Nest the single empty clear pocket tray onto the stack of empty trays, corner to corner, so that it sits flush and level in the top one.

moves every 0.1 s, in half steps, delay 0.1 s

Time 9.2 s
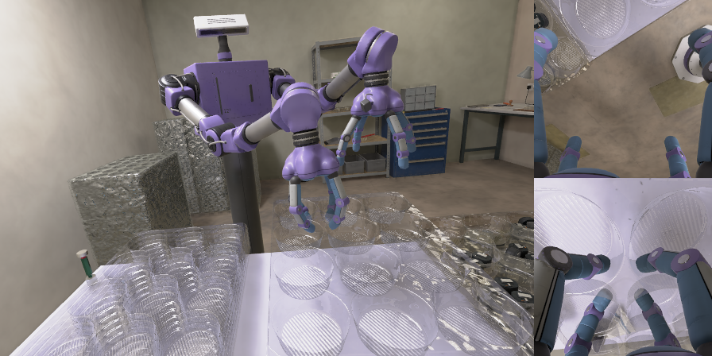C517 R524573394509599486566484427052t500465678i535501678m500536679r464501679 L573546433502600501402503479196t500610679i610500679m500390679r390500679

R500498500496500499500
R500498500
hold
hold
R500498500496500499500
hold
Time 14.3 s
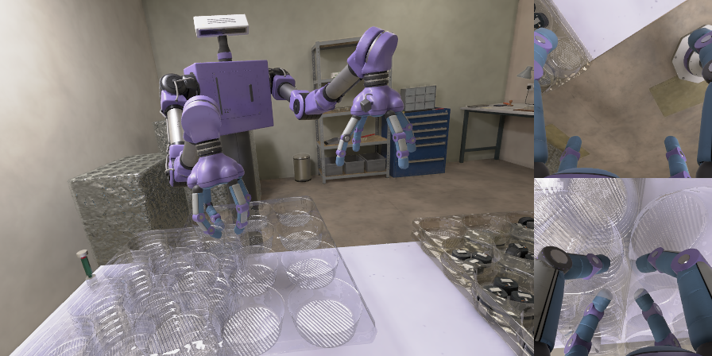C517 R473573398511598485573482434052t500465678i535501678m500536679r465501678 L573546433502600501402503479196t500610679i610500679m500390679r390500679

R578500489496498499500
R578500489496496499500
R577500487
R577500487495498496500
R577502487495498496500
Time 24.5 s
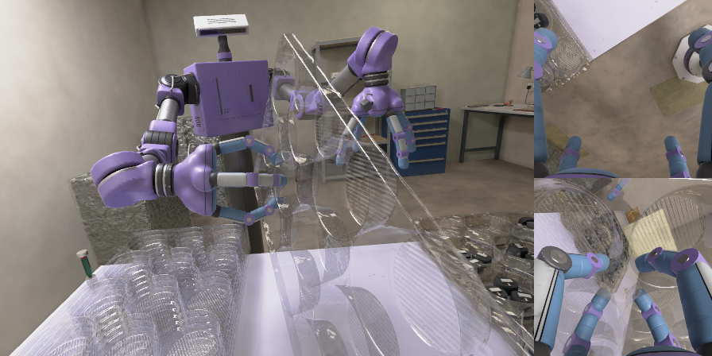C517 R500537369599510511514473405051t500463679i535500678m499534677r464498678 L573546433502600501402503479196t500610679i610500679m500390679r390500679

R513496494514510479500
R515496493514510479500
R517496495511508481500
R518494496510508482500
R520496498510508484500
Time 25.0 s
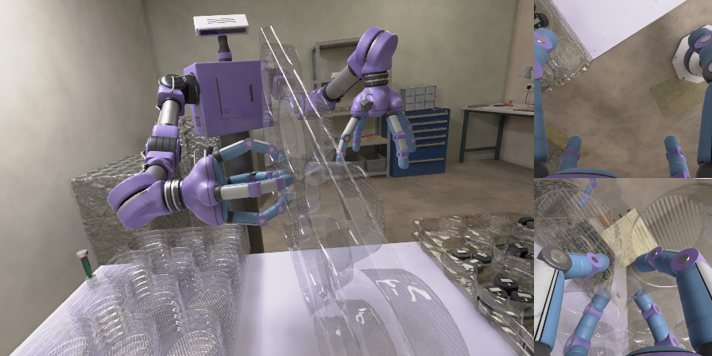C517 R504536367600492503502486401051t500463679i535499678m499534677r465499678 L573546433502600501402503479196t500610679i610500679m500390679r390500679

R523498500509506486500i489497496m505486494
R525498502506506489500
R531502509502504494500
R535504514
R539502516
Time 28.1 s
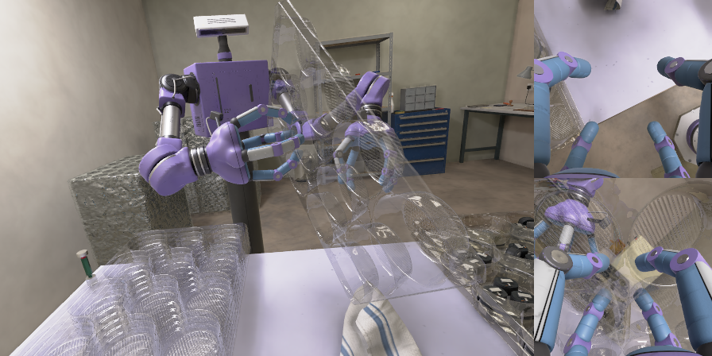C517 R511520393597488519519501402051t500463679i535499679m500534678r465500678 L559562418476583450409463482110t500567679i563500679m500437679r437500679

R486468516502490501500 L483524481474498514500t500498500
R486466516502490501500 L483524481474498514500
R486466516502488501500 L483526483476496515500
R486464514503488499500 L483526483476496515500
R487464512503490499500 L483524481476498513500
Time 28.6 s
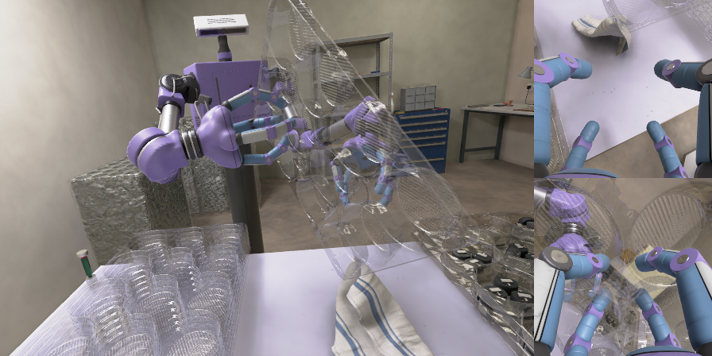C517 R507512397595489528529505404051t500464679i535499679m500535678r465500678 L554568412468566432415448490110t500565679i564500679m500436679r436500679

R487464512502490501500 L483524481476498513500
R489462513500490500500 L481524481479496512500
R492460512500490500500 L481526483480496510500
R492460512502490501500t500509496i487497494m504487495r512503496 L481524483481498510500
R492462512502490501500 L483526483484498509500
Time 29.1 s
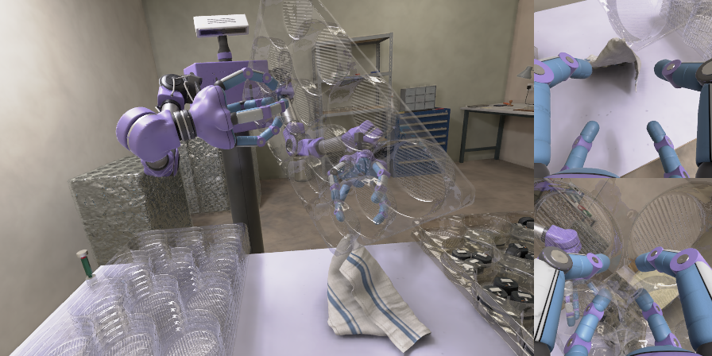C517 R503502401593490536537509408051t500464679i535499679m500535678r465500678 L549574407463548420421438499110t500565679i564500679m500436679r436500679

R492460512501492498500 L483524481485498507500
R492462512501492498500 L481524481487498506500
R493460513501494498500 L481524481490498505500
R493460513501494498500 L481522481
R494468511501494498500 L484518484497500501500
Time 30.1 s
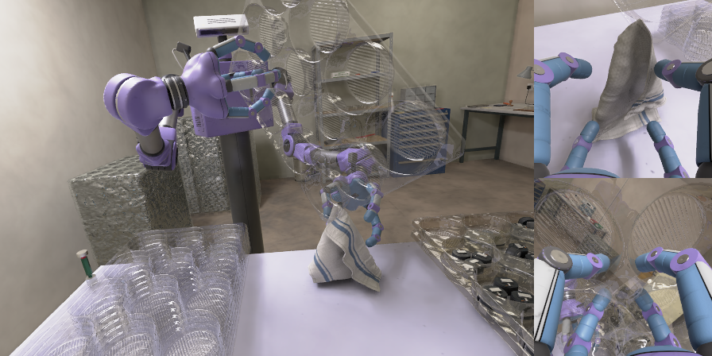C517 R501488405589489544545512411051t500464679i535500678m500535678r465500678 L543582399462537415425435505110t500565679i564500679m500436679r436500679

hold
hold
hold
hold
hold
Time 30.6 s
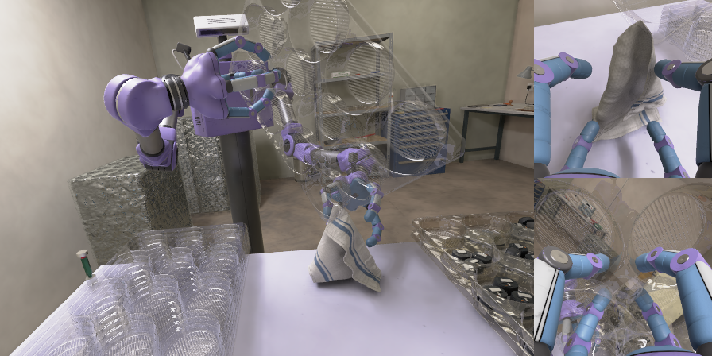C517 R501488405589489544545512411051t500464679i535500678m500535678r465500678 L543582399462537415425435505110t500565679i564500679m500436679r436500679

hold
hold
hold
hold
hold
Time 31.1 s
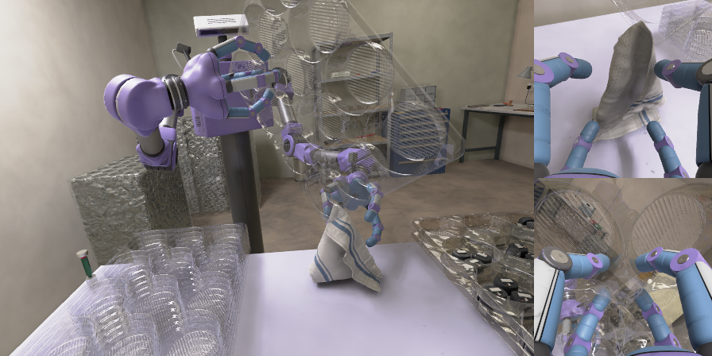C517 R501488405589489544545512411051t500464679i535500678m500535678r465500678 L543582399462537415425435505110t500565679i564500679m500436679r436500679

hold
hold
Ri487497494m505488495r512504495
hold
L494504492
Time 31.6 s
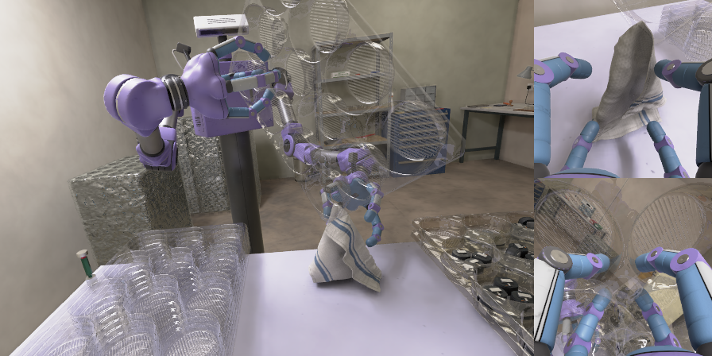C517 R501488405589489544545512411051t500464679i535500678m500535678r465500678 L543582399462537415425435505110t500565679i564500679m500436679r436500679

L489506483
L483510477
L480512472
L477514469
L477514469t500497500i497500500m500503500r503500500
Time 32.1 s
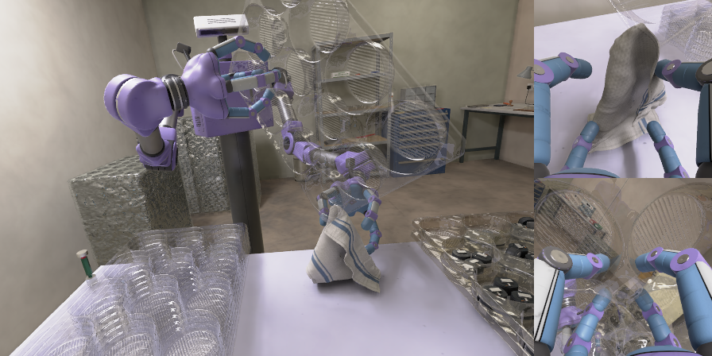C517 R501488405589489544545512411051t500464679i535500678m500535678r465500678 L539585393462537415425434505110t500565679i564500679m500436679r436500679

L476516471t500491499i487500498m500513498r513500498
L478512471t500480496i472500493m500528493r528500493
L482510473t500470491i458500485m500542485r542500485
L486510478t500474492i466500488m500534488r534500488
L491506488t500487497i485500497m500515497r515500497
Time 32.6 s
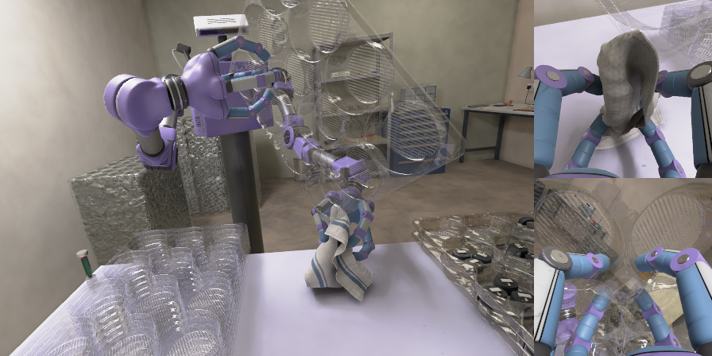C517 R501488405589489543545512411051t500464679i535500678m500535678r465500678 L533588385462537415425434505040t500535671i525500667m500475667r475500667

Lt500499503i503500506m500497506r497500506
Lt500504505i510500508m500490508r490500508
Lt500501504i505500505m500495505r495500505
Lt500489497i488500495m500513495r512500495
L500500500t500477489i471500483m500529483r529500483
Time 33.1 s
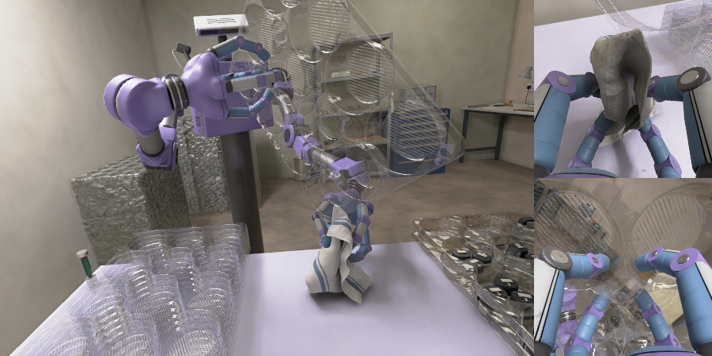C517 R501488405589489544545512411051t500464679i535500678m500535678r465500678 L533588385462537415425434505038t500531675i526500673m500473673r473500673

Rt500510496r511504496 Lt500477488i470500482m500530482r530500482
Lt500486494i482500491m500518491r518500491
Lt500492498i489499496r513498495
Lt500490496i486499493m498516492r516498492
Lt500487494i483499490m498519489r519498489
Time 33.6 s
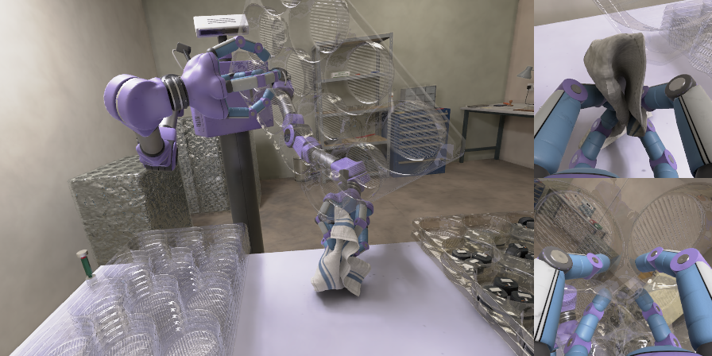C517 R501488405589489544545513411051t500464679i535500678m500535678r465500678 L533588385462537415425434505010t500517671i511501668m502488669r488502668

Lt500486492i482499488m498520487r520498487
Lt500485491i481499487m498521486r521498486
Lt500484490i480500486m498522485r522498485
hold
hold
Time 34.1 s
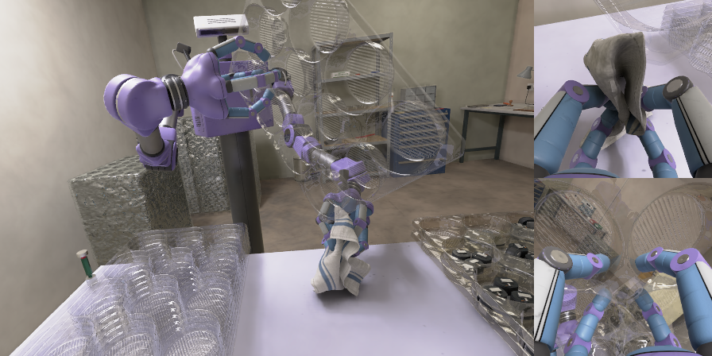C517 R501488405589489543545513411051t500464679i535500678m500535678r465500678 L533588385462537415425434505009t500516672i510500669m502488670r488502670

Lt500484490i479500485m498523484r523499484
hold
R499494502 L503500499t500483490
R499490504 L504502495m498524483
R498486506t500510495i486497494m505489496 L506502494t500482489i478500484r524499483
R498484506 L508502494
R498484506 L508504494m497525482
R498482506 L508506494t500482488i477500483r525499482
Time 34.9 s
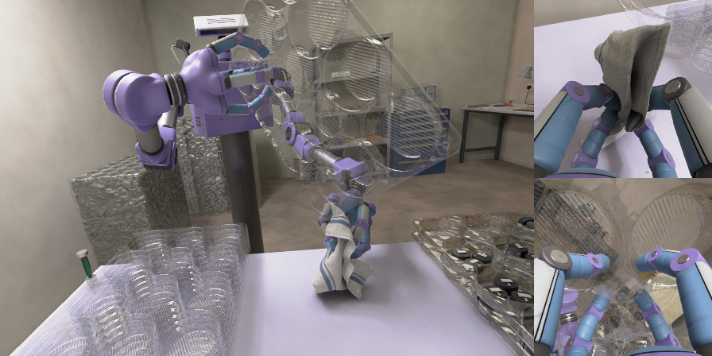C517 R500486406590490543544513411051t500464678i535500678m500535678r465500678 L534589383462537415425434505009t500516673i510500670m503488671r489501671

R498482506 L508504494
R498484506 L508506496
R499488504 Lt500481488
hold
R499492504500498494500
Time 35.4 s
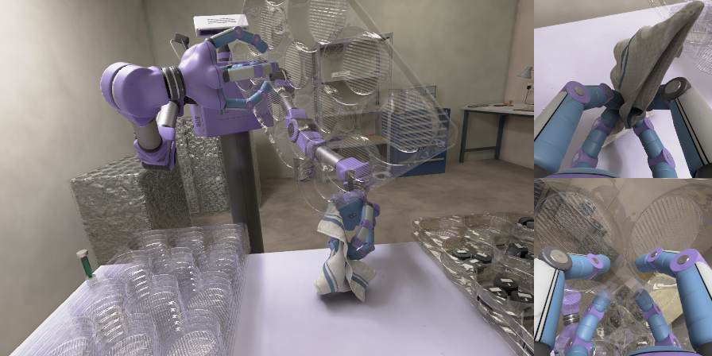C517 R500484407590491543544513411051t500465678i534500678m500536678r464501678 L536588382462537415425434505009t500516674i510501670m503488671r489502671

Lm497526482
R499492502
Lm498526481
Rr512502496 Lt500480487i476499482r526498481
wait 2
R502500494503502491500m506488495
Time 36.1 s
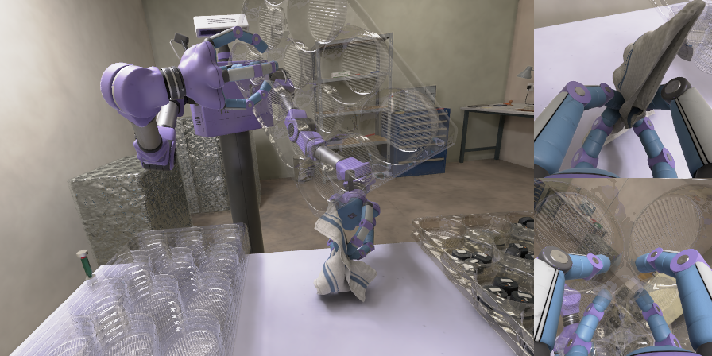C517 R500484407590490543544512411051t500465678i534500678m500536678r464501678 L536588382462537415425434505009t500517674i510501671m503489672r489502672

R503506484507508487500
R502510477510512484500t500509496
R500510475513514481500i486497493
R502514471516516478500
R502518469515518476500r511503497 L500504500
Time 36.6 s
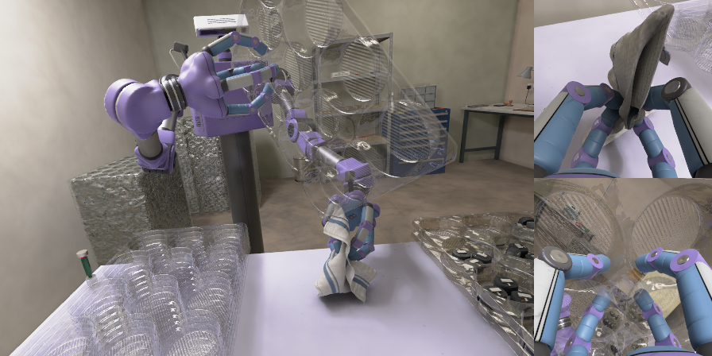C517 R500486401592478533537517409051t500465678i535500679m500535678r465500678 L536589382462537415425434505008t500517674i510501671m503489672r489502672

R502520471514520477500
R502522475514520477500 Lt500480487
R502526477514518479500
R503526480514516479500
R501518485510514482500
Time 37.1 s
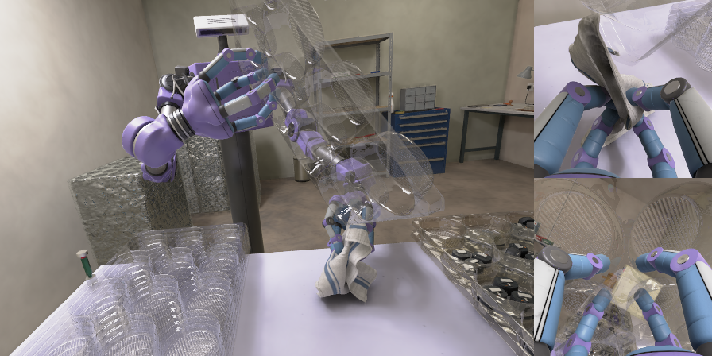C517 R501492393591460512524525406051t500464678i535500679m500535677r465500678 L536589382462537415425434505008t500516674i510501671m503489672r489502672

R503510491507510486500
R506496496503506491500
R509488499
R508482501498500495500
R507482498i484498492m504490497r509504498
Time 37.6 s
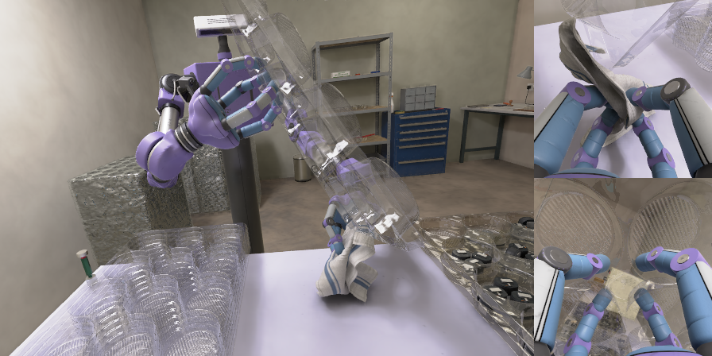C517 R502492391589454503519530407051t500464678i535499679m501534677r465500677 L536589382462537415425434505008t500516674i510501671m503489672r489502672

R504488499
hold
hold
hold
Rm503490498
Ri483498492
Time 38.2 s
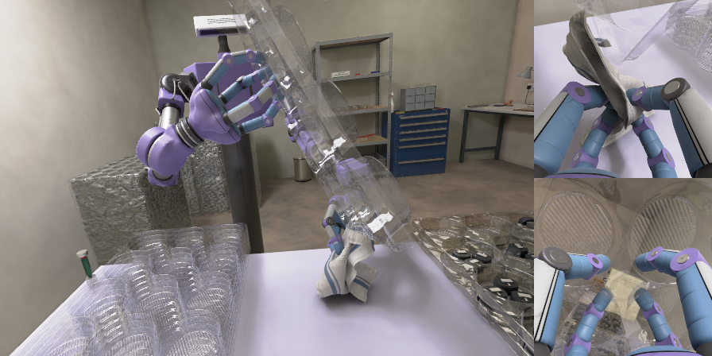C517 R502491391589454504519530407050t500465678i535499679m501534677r465500677 L536589382462537415425434505008t500516674i510501671m503489672r489502672

L500498500
R501496498500500494500m503490497 L502496501
R501496496501500492500 L504494501499498502500
R501496496503498492500 L506492502497498503500
R501494496503498491500 L506492502497498503500
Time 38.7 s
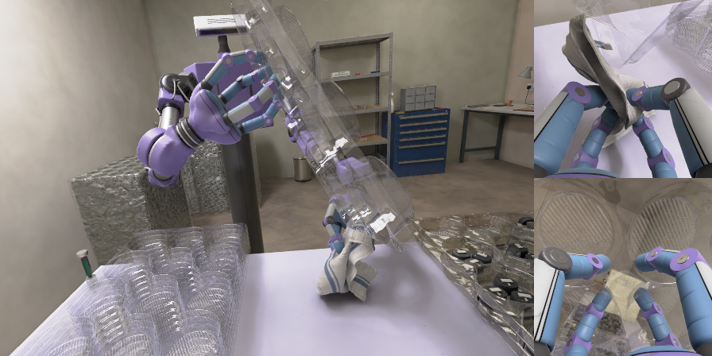C517 R502490390588453503520531407050t500465678i535499679m501534678r465500678 L536588382463537415425434504008t500516674i510501671m503489672r489502672

R499494496505500491500 L506490502497498503500
R499494496505500491500 L504490501496498505500
R499494496506498489500 L506490502496498505500
R500494494506498489500 L506488500494498504500
R500494494506500489500i483499492m502491497 L506488500494498504500
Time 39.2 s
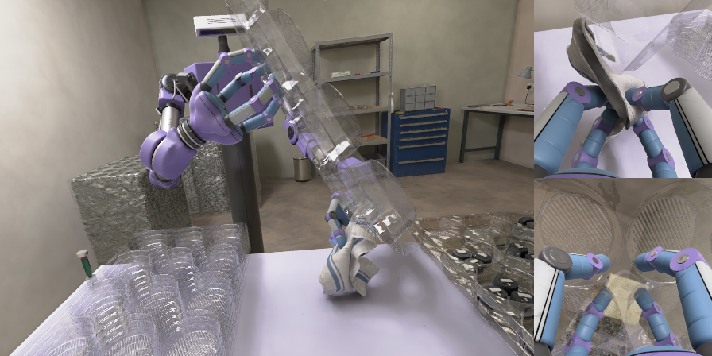C517 R502489388586449500523537410050t500465678i535499679m501534678r465500677 L538585383463532413428431505008t500516674i510501671m503489672r489502672

R500494494508500490500 L506486500496498505500
R502494494508498490500i483500491r508503498 L506486500496498505500
R501494496506498489500 L504490499496498505500
R499494496506498489500m501491497 L505494498497498503500
R499496496505500491500r508502498 L505494498497498503500
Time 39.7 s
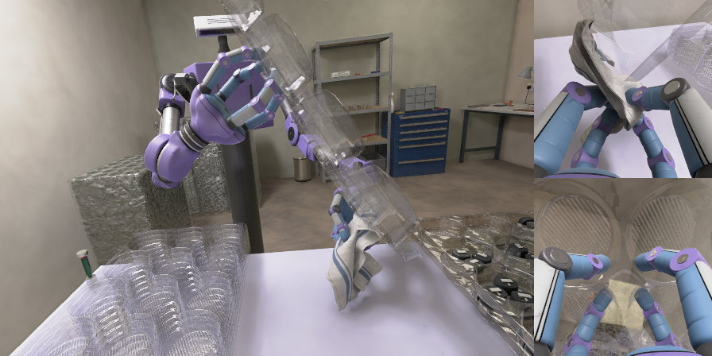C517 R502488387583444497525542413050t500465678i535499679m502534677r466501677 L540582383463527411431428507008t500516674i510501671m503489672r489502672

R501494496505500491500m500491498 L503494499497498503500
R501494496505498493500i483501491 L501498498497498503500
R501496498503498492500r508501498 L501500498
R501496498m499491498 L501500498
hold
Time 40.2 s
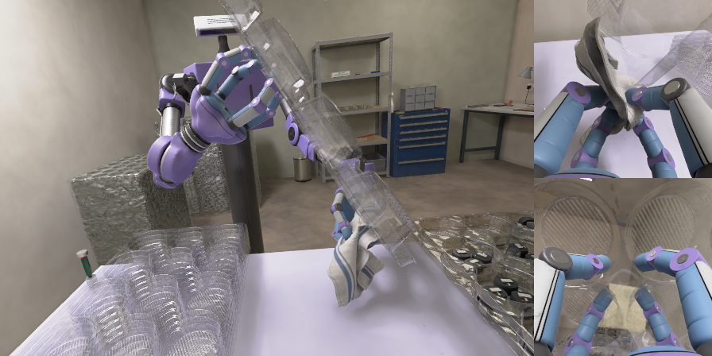C517 R502488385581442495527546415049t500465678i535499679m502534677r465501677 L540581382464525410432427507008t500516674i510501671m503489672r489502672

R500496500499500496500i483502491
hold
hold
R502498501m499491497r509500497
hold
hold
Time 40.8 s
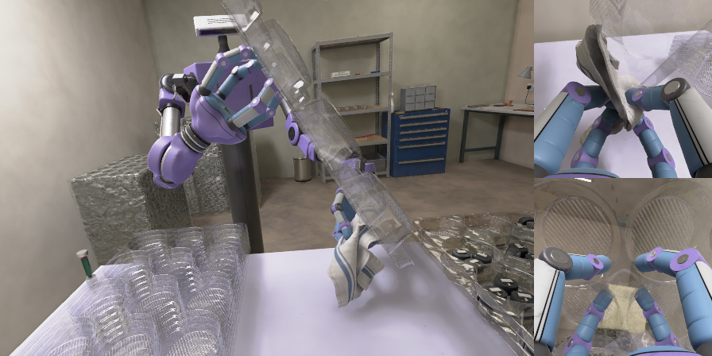C517 R502488385581442495527546415049t500466678i535499678m502534677r465501678 L540581382464525410432427507008t500516674i510501671m503489672r489502672

Rm498491498
Ri483502491
hold
Rr509500498
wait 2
Ri484502492
Rr510500497
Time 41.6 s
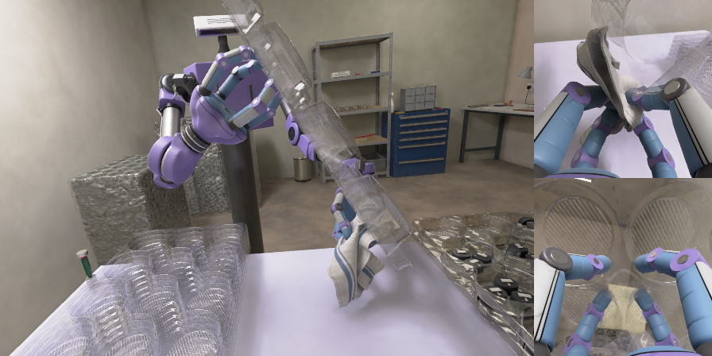C517 R502487385581442495527546415049t500466678i534500678m500535678r465501678 L540581382464525410432427507008t500516674i510501671m503489672r489502672

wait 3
Rm498491498
hold
hold
R501498496504500495500 L506498500496498499500
R503496492507500492500 L516496502495496496500
R504496489510502491500m498491497 L524494504494494494500
R505496485514502490500 L528492504492494493500
R504496482517502489500 L533490503493492491500
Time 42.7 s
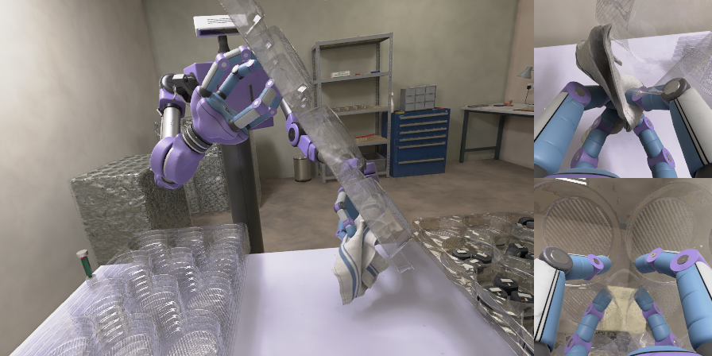C517 R502487383580440490527550418049t500466677i534500678m500535678r465501678 L544580382467522408429430508008t500516674i510501671m503489672r489502672

R505494480517504487500 L538484501491492490500
R505494480519504488500 L540480501489490490500
R507494479520502486500 L542478502489490488500
R505494479520502484500i484503492m497491498r510499497 L537472502489490488500
R507494479522502485500 L535468504489490490500
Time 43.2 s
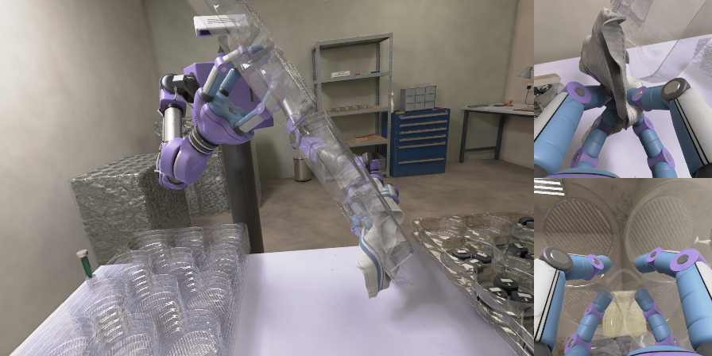C517 R503487377574437477529561426049t500466677i534500678m501535677r465502678 L555574383477517404422438508008t500516674i510501671m503489672r489502672

R505494480522502486500m496491497r510498497 L528470505489490490500
R507494481520502486500m495490497r510497497 L524474504489490490500
R506494483520502484500i485504492 L519476500491492490500m497527480
R505494485520502484500 L518478502491492490500
R505494487518500485500m494490497r510495497 L514478503493492491500
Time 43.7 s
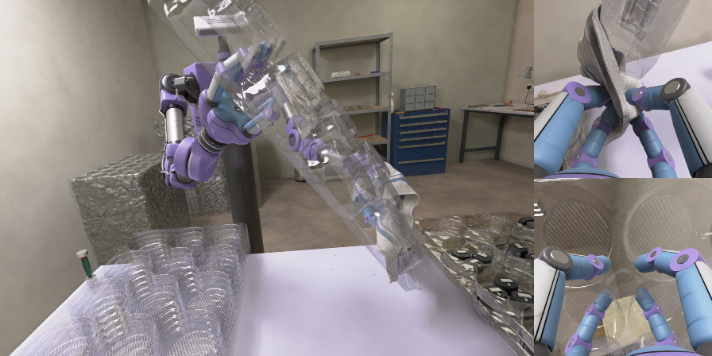C517 R504486371567436463534571438049t500466677i534499678m502535677r465503678 L562566383486509401416446507008t500516674i510501671m503489672r489502672

R504496489515500486500t501507497m493490497 L512482502494494494500
R503496491513500488500t501507497i485506492r510494497 L509482499494496494500
R503496492510500489500 L506488500495496496500
R503494497507500492500 L503492499
Rt501507497m491490497r510493497 L500498500
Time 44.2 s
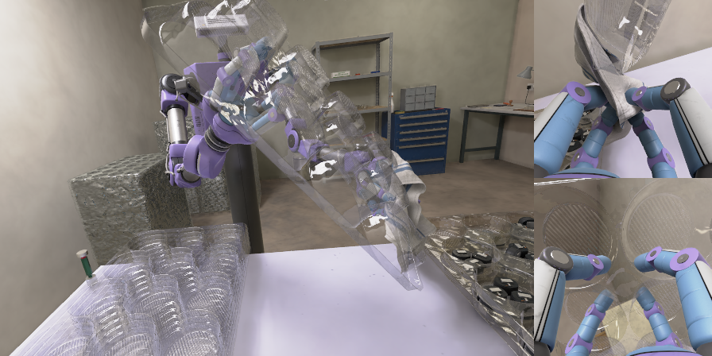C517 R505486368563437455537575446049t500466677i534499678m503535677r465503678 L565561384491505401413451505008t500516674i510501671m503489672r489502672

R501496503502498494500
hold
hold
Rt501507497i485507493r510492497
hold
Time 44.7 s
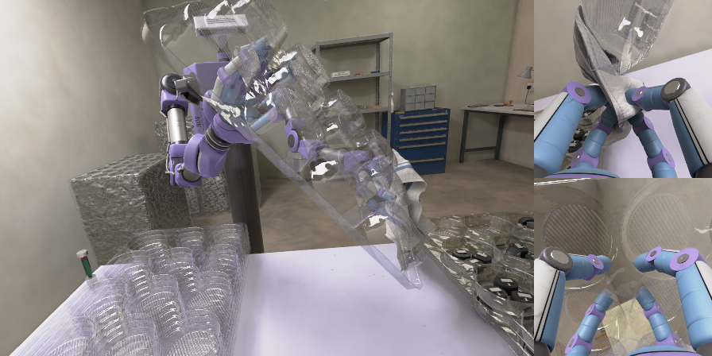C517 R505486368563437455537576446049t500466678i534499678m503535677r465503678 L565561384491505400413451505008t500516674i510501671m503489672r489502672

Rt501507497i485507493r511493496
Rt501507496i486506493r511494496
Rt501507496m493490497 Li475499482
Rt501507497
Rt501507497
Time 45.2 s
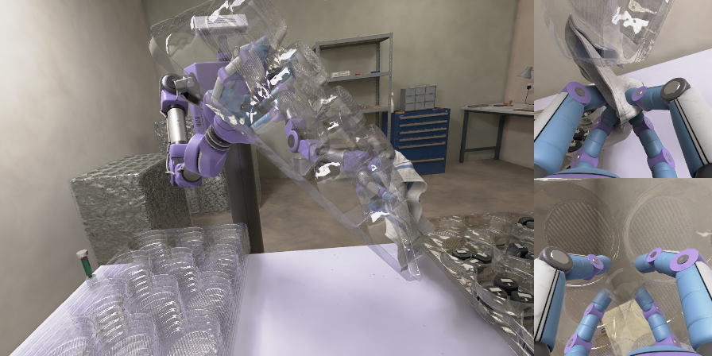C517 R505486368563437455538576447049t500466677i534500678m501535677r465501678 L565561384491505401413451505008t500516674i510501671m503489672r489502672

Rt501507497 Lt500479486i475499481
Rt501507497
Rt501507497 Lr527499479
Rt501507497
Rt501507497r511493496
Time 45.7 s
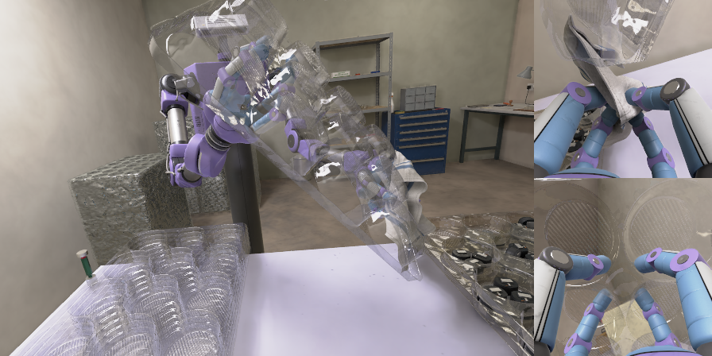C517 R505486368563437455538576447049t500466678i534500678m501535677r465501678 L565561384491505401413451505008t500516674i510500671m502488672r489501672

Rt501507497
Rt501507497
Rt501507497
Rt501507497i486507493
Rt501507497
Rt501507497
Rt501507497
Rt501507497
Rt501507497
Rt501507497m493490497
Rt501507497
Rt501507497
Rt501507497
Rt501507497
Rt501507497
Rt501507497
Rt501507497
Rt501507497
Rt501507497
Rt501507497
Rt501507497
Rt501507497
Rt501507497
Rt501507497
Rt501507497
Rt501507497
Rt501507497i487507494r512493496
Rt501507497
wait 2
L500502500501500498500
R499498502499500497500 L506506502501502496500
R497500503496500499500 L512510502503504497500
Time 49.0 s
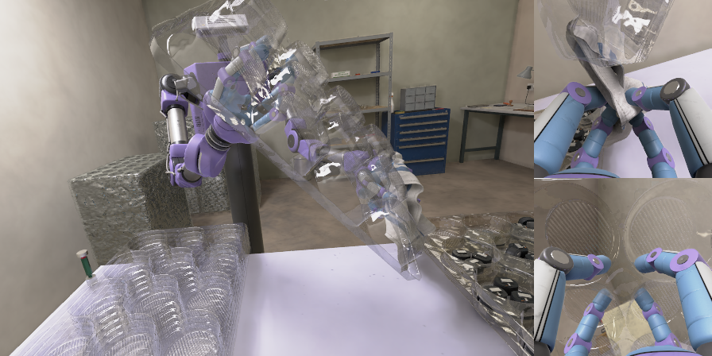C517 R505486368563437455538575446049t500466678i534500678m501535677r465501678 L565562384491505401413452505008t500516674i510500671m502488672r489501672

R496500505495498502500t501507496 L514512503506506496500
R498502506494498504500t501507496r512493495 L513512505506508494500
R495502507492500506500 L514514509507510492500
R497502509489500507500t501507497 L516516510510510491500
R496502511487500508500t501507497i488505494r512495495 L514520509510510491500
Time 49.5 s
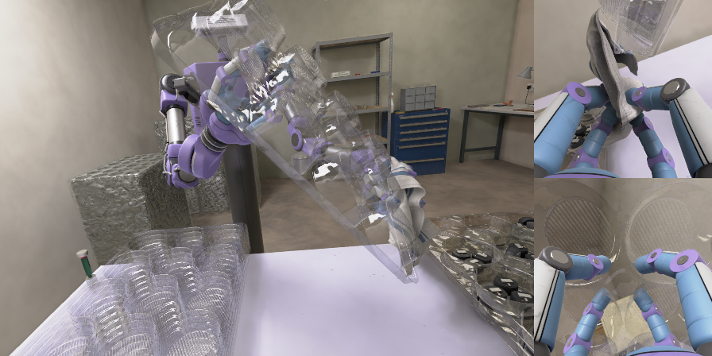C517 R504487369568438460532574441049t500466677i533501678m498535677r464499678 L569565386485511402410456509008t500516674i510500671m502488672r489501672

R495504513486500510500t501507497i488504494m496490497 L511524510510510491500
R497506514483500511500m498489497r513497495 L509526512510510491500
R498506516481502510500i489503495 L501524509512510491500
R498506516479502512500i490502495m500490497r514499495 L488526509511510493500
R500506519478502514500i490501495r514500495 L475524510511510493500r527499480
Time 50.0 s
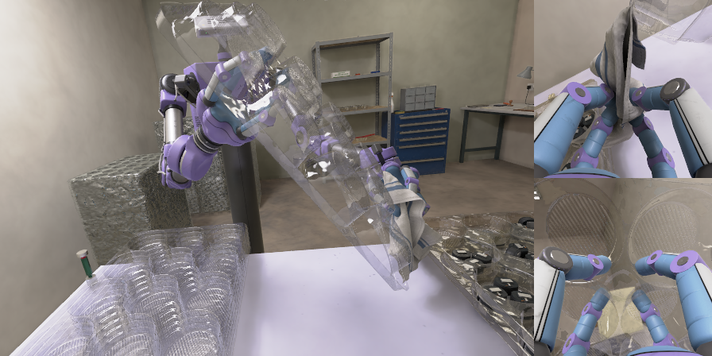C517 R504489374574441468522567429049t500466677i532503677m496535678r463497679 L570572388477522405408463514008t500516674i510500671m502488672r489501672

R499506521476502513500m502489496r515501494 L466522507511510493500
R500508523474504514500 L464514500511510493500
R502508524474504514500i491499496m503490497r516502494 L461508495512508496500
R504506525471504515500 L457502489512508496500
R506506525471504515500i491498496m504490497r516504494 L457496483510506497500
